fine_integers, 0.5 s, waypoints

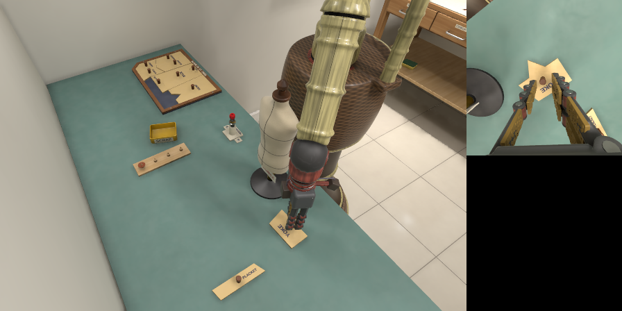R 441 393 59, 0 0 -100, 40 91 0, 30. Base. Camera 790 725 852, -29 -59 -75, -89 45 -1
44146,39297,5859,6478,30733,62,3005,0,0,0

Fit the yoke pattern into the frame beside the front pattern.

44091,38971,3856,6493,30813,99,3005,1,-13,-1
